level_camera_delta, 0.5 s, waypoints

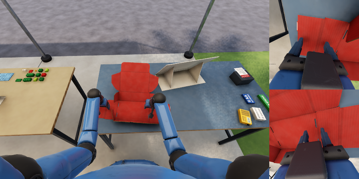R 105 807 422, -15 95 26, 98 18 -6, 44. L -239 823 430, 1 99 14, 100 0 -9, 75. Base. Head 0 54. Camera 1634, 0 81 59, 100 0 0

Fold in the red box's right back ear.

R601505531503501539456 L499523501500499500518 B500500500 E501500
